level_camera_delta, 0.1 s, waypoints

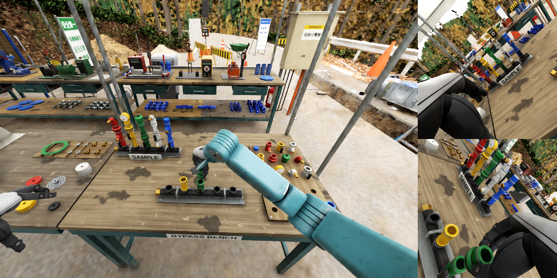R -27 459 394, 0 100 0, -48 0 88, 25, tips 15 27 124, 24 68 125, 6 67 125. L -430 390 181, -1 97 26, 3 26 -97, 96, tips 15 12 123, 21 -106 124, 4 -106 125. Base. Head -8 38. Camera 620, 0 61 79, 100 0 0

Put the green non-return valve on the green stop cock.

R494500499500500500485t501513496i499494498m500494498 L500500499 B500500500 E504500
